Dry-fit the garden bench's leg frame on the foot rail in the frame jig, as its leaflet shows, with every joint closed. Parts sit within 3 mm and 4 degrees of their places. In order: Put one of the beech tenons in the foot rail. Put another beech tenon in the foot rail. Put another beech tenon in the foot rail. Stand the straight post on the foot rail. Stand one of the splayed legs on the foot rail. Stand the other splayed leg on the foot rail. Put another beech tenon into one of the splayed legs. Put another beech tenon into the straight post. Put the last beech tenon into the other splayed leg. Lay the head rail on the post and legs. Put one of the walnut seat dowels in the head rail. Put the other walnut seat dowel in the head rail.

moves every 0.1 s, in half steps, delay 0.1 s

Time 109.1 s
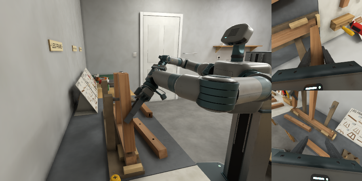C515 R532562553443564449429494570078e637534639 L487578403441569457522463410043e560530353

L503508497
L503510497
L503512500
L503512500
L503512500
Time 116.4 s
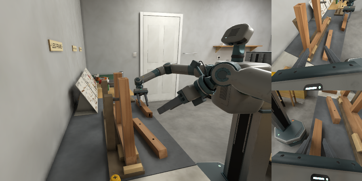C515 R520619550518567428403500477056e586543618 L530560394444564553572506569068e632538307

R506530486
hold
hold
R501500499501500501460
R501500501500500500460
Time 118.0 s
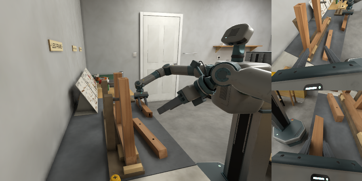C515 R521624547518567428403500477044e584545617 L530560394444564553572506569068e632538307

R486376502515482516500
R473386503525470526500e478422480
R459410506533460535500e464422465
R450434506540452542500e455426455
R445446508541448547500e455430452
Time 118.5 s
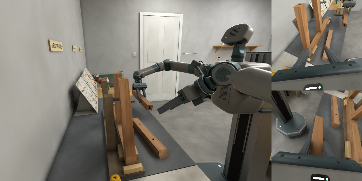C515 R516605548518578440408491461044e584534616 L530560394444564553572506569068e632538307

R443450507542448548500
R442450508542448548500
R440450507544448549500
R439448508544448549500
R438448507544446549500
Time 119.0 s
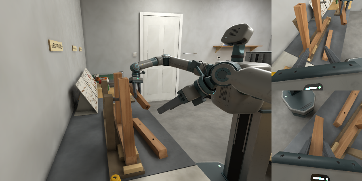C515 R505596549507595469432481429044e577521608 L530560394444564553572506569068e632538307

R436446508542448548500
R436446505542448548500e488448467 L503498500
R435444507542448548500e492450471
R435444504542448548500e495454474
R435440504542448548500e498462480
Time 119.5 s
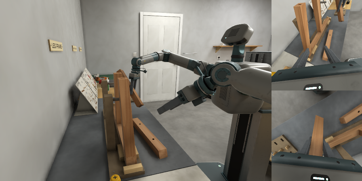C515 R492587550482598495467489406044e575511602 L530560394444564553572506569068e632538307

R435440501542448548500e502466484
R435438501542446548500e503472489
R435438498542446548500e504476493
R434438497542448548500
R428440494541450547500
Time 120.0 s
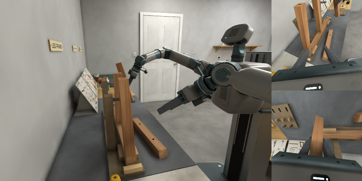C515 R479577551451587510502513401044e575504600 L530560394444564553572506569068e632538307

R421446489537454542500
R417466479529464533500
R420488471519476523500
R433508467
R449518472
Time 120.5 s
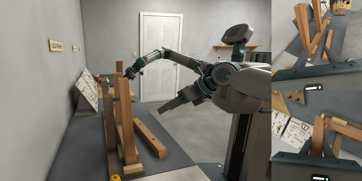C515 R464570547430570512521536409044e573503597 L530560394444564553572506569068e632537307

R470514479
hold
hold
hold
hold
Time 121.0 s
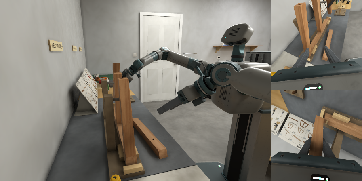C515 R458573544428569511521537410044e568506592 L530560394444564553572506569068e632537307

hold
hold
hold
hold
R503496503
R503496506
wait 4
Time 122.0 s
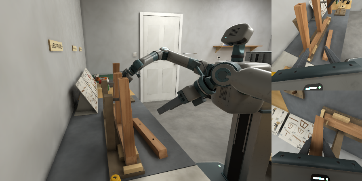C515 R458573544429569511521537410044e569506592 L530560394444564553572506569068e632537307

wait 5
R499498476500498500500
R496502455
R492506436e466496447
R491510432
R493514446
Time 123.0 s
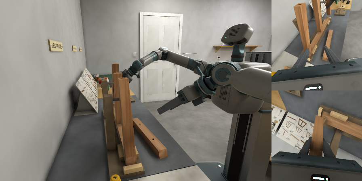C515 R457574538429569511522537410044e566506589 L530560394444564553572506569068e632538307

R497516465
R501512483
R502506493499498501500
hold
hold
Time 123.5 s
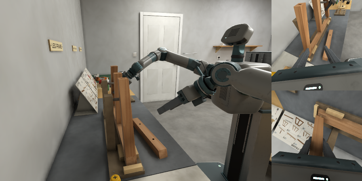C515 R456577532429569511522537410044e562506583 L530560394444564553572506569068e632538307

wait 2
R504498502
R506500503
R506504503
R503506503
R503510503
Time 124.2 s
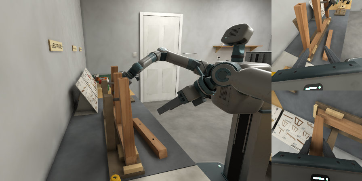C515 R456578532428569510523537410044e562507584 L530560394444564553572506569068e632538307

R501512501
R504512502
R504512502
R504510502
R504512502
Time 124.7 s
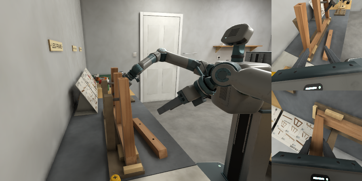C515 R456581532428569510523537410044e562508584 L530560394444564553572506569068e632538307

R503512500
R503512500
R501512501500500500525
hold
R503506500500500500500
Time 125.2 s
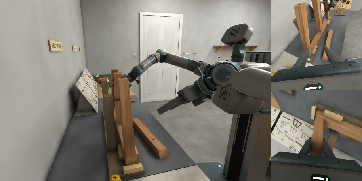C515 R456583532428569510523537410049e561510584 L530560394444564553572506569068e632538307

hold
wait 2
R503498503
hold
hold
R524476499
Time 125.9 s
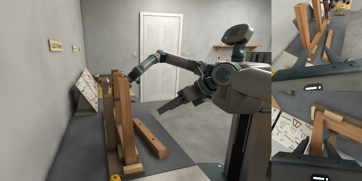C515 R456584532428569510523537410069e561511584 L530560394444564553572506569068e632538307

R548454496
R579428497496504498500
R599420506490510498500
R594442533475526496500
R579474558459540495500e553494568
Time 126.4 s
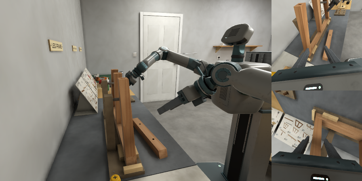C515 R467574532429569510520534408069e566505588 L530560394444564553572506569068e632538307

R558506580446550493500
R544524590441556490500
R528532591438558490500
R514534588438558490466
R503534585439558491500
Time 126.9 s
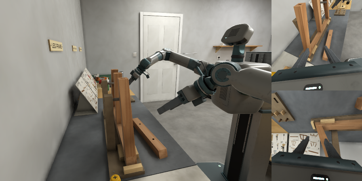C515 R477576546435576507489500401069e576508602 L530560394444564553572506569068e632538307

R495534582439560491500
R493534580438560492500
R493532578439560494500e529544539
R498530576441560495500e536538541
R502528572441560498500
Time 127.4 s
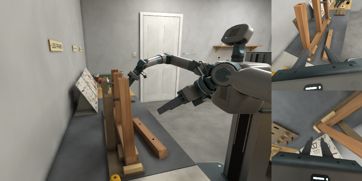C515 R476583561441581500451465420035e583517612 L530560394444564553572506569068e632538307

R505526569441562498500
R505526569441562498500
R505528569442562497500
R505526569442562497500
R506528568442562497500
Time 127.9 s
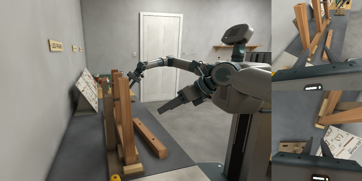C515 R476588575441581492426443464035e590525620 L530560394444564553572506569068e632538307

R505526569441562498500
R504526568441560498500
R501528565441560498500e532532522
R498528562441560498500e529530519
R497530558439560497500e526528516
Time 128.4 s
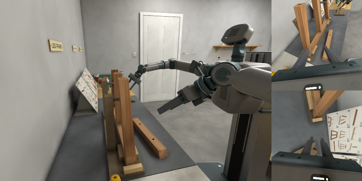C515 R477594587438577486421441520035e598532625 L530560394444564553572506569068e632538307

R495532556438560498500e525530515
R494532555438560498500e519528512
R494532555439560500500e518524510
R493530556441558498500e517524509
R494530555442558497500
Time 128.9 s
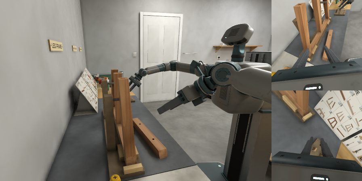C515 R475600598433572481439461569035e602537628 L530560394444564553572506569068e632538307

R493528554443554498500
R494526547449550498500
R495522541456544500500
R498516532465536500500
R498512527473528501500
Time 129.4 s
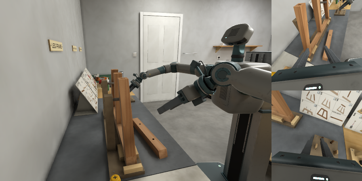C515 R474606607427566481467491594035e605541630 L530560394444564553572506569068e632538307

R499506517483518499500
hold
hold
hold
hold
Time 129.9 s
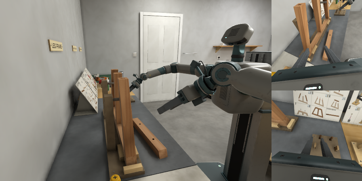C515 R473607610426564482476500597035e606542630 L530560394444564553572506569068e632538307

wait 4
R503498497
R502498496
hold
hold
hold
R503514500
R503532500500500500488
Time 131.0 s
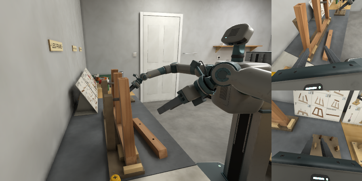C515 R473607609426564482476500597035e606542630 L530560394444564553572506569068e632538307

R503546500
R501548499
R501542499
R503534497
R501520499
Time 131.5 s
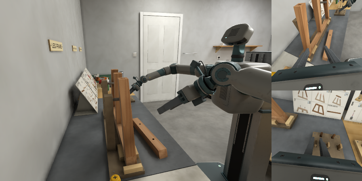C515 R473615609426565482476500597023e604545629 L530560394444564553572506569068e632538307

hold
hold
R503500500500500500478
hold
hold
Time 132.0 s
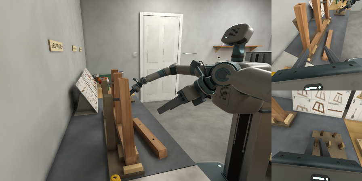C515 R473618609426564482476500597018e604546629 L530560394444564553572506569068e632538307

hold
hold
R501498499
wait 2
R502468496
R503436489
R508404465
R513392435e511452506 Le494500503
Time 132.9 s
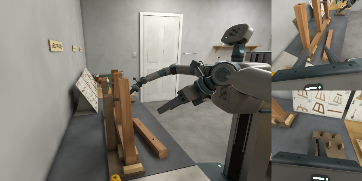C515 R473615609426565482476500597009e605545629 L530560394444564553572506569068e632538307

R519396403e508452503
R521406382e499458499
R524416368e489466494
R524420362e478468488
R524422359
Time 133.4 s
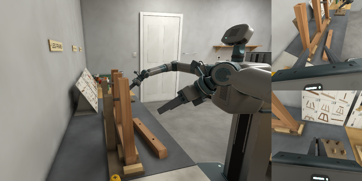C515 R476596592426565482476500597009e606537630 L530560394444564553572506569068e632538307

R523422358
R524420356
R524422359e450466470
R526422358e444458464
R524422359
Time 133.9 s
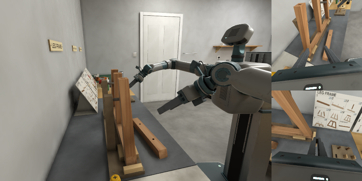C515 R480582565426565482477500597009e600532627 L530560394444564553572506569068e632538307

R524422359
R524422359
R524424359e427448437
R524424359e426444430
R525424361e426438421
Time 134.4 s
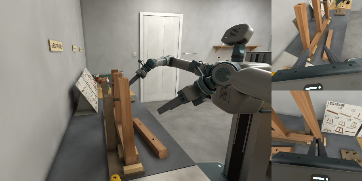C515 R484567538426564482477500597009e587523617 L530560394444564553572506569068e632538307

R525422361e428436414
R525422361e431432406
R525424361e434432400
R525424361e438432393
R525424361e444430388
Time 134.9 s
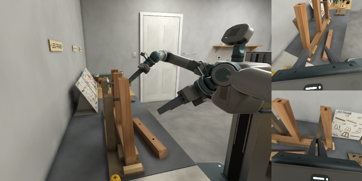C515 R488553512426565482477500597009e574511601 L530560394444564553572506569068e632538307

R525422361e450430382
R525422361e456434380
R525422361e461436374
R523424361e467438372
R520422361e474440368
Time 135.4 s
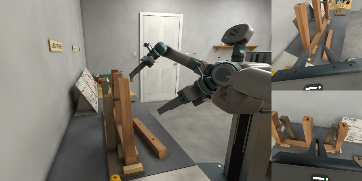C515 R493539485426565482477500597009e564497579 L530560394444564553572506569068e632538307

R511424360e479446364
R497426360e483454359
R482428361
R470432366
R463438373
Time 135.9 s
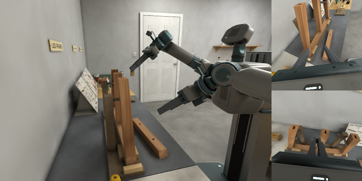C515 R493525458426565483477500597009e560486553 L530560394444564553572506569068e632538307

R457450390498498504500
R450466409
R448480433
R452492455
R465496475
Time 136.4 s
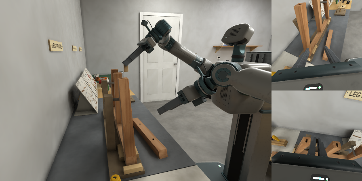C515 R485516436426565482476500597009e559485530 L530560394444564553572506569068e632538307

R482498490499500501500
R494498497
hold
hold
hold
hold
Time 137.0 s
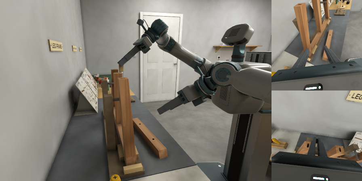C515 R480516433426564482476500597009e558487525 L530560394444564553572506569068e632538307

hold
hold
R503498506
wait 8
R503496503
R503498500
R508500485
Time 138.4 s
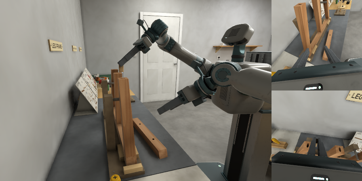C515 R480516433426564482476500597009e558487526 L530560394444564553572506569068e632538307

R511506465
R516512450
R514516445500502500500
R514520457
R508522473
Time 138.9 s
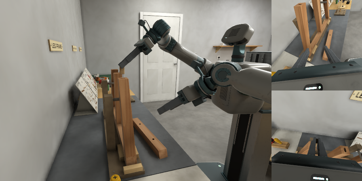C515 R482519426426564482476500597009e558487520 L530560394444564553572506569068e632538307

R506518489
hold
hold
hold
hold
R504498502
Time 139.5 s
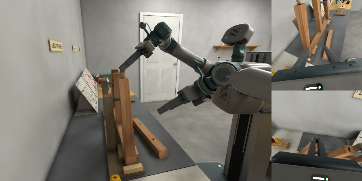C515 R483521423426564482477500597009e558489516 L530560394444564553572506569068e632538307

R503500500
R504502499
R503506500
R504510502
R503514503
R503514503
